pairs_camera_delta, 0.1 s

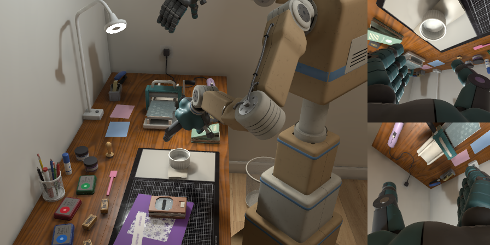R -14 -488 1827, -21 68 71, -72 38 -58, 156, tips 0 -96 181, 43 93 184, 14 93 184, -14 93 184, -43 93 184. L -8 24 1519, -31 42 85, -76 44 -49, 111, tips 0 70 180, 43 -67 184, 14 -67 184, -14 -67 184, -43 -67 184. Camera 1017, 0 -85 -53

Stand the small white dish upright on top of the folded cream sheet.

R: position x=+0 y=-4 z=-2 | L: position x=+0 y=-4 z=-3 grip=+1 thumb thumb_x=+0 thumb_y=+1 thumb_z=+0 index index_x=+0 index_y=-1 index_z=+0 middle middle_x=+0 middle_y=-1 middle_z=+0 ring ring_x=+0 ring_y=-1 ring_z=+0 little little_x=+0 little_y=-1 little_z=+0
